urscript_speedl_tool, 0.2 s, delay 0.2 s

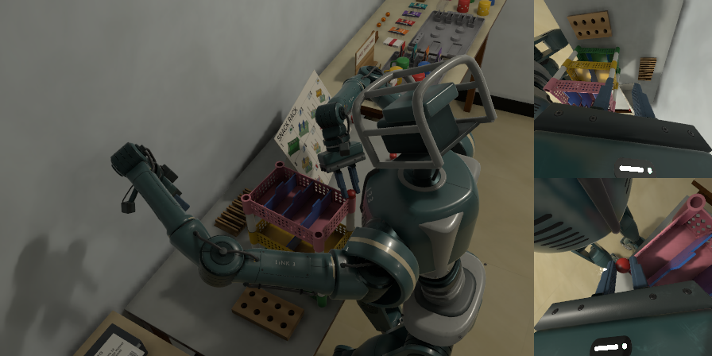R 123 949 895, 20 85 -48, -92 0 -39, 24. L -311 871 827, 28 93 24, -64 0 77, 34. Base. Camera 1291, -7 70 71, 99 10 0

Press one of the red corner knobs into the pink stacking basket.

speedl(in_tool([0.048, 0.005, -0.092, -0.04, 0.14, -0.02]), a=5) # right
rq_move(254) # right
speedl(in_tool([0.000, 0.000, 0.000, 0.00, 0.00, 0.00]), a=5) # left
rq_move(177) # left
set_base([0.000, 0.000, 0.00])
